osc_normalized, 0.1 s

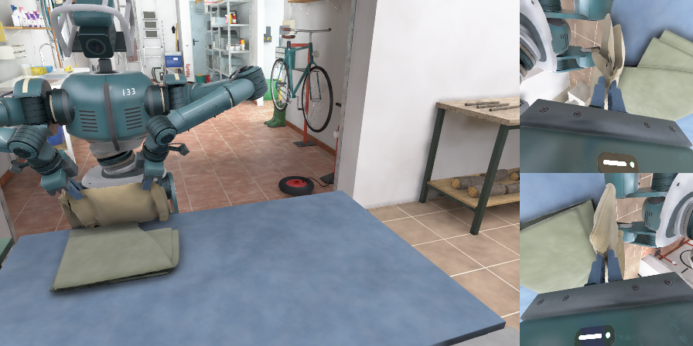R 295 -103 965, -41 28 -87, -90 0 43, 7. L 292 78 966, -41 -27 -87, 91 -1 -43, 7. Base. Camera 1261 97 1383, -87 30 -39, 33 95 1

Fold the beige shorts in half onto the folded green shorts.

[0.056, 0.002, -0.023, 0.000, 0.000, 0.000, 0.89, 0.054, 0.001, -0.024, 0.000, 0.000, 0.000, 0.90, 0.000, 0.000, 0.000]
